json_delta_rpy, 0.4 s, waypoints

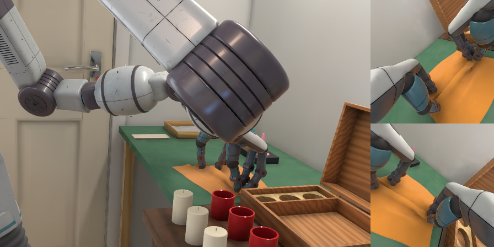R 458 -384 824, 0 -1 -100, 93 -36 0, 0, tips 21 45 154, 31 63 155, 5 60 154. L 546 -234 821, 1 0 -100, -75 66 0, 27, tips 21 -17 154, 30 -62 155, 5 -66 155. Base. Camera -432 -942 1198, 74 64 -22, 66 -74 8

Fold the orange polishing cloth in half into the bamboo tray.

{"right": {"position": {"x": 0.2, "y": -0.2, "z": -0.3}, "thumb": {"thumb_x": 0.7, "thumb_y": 16.0, "thumb_z": -5.0}, "index": {"index_x": -1.3, "index_y": -10.1, "index_z": -3.7}, "middle": {"middle_x": 0.4, "middle_y": -2.8, "middle_z": -1.1}}, "left": {"position": {"x": -0.7, "y": 1.4, "z": -4.3}, "rotation": {"roll": 0.0, "pitch": 0.2, "yaw": 0.1}, "grip": 0.00, "thumb": {"thumb_x": 1.1, "thumb_y": -22.1, "thumb_z": -2.5}, "index": {"index_x": 0.0, "index_y": 8.9, "index_z": -3.2}, "middle": {"middle_x": 0.3, "middle_y": 5.9, "middle_z": -2.2}}, "base": {"forward": -0.1, "left": 0.1, "turn_left": 0.0}}
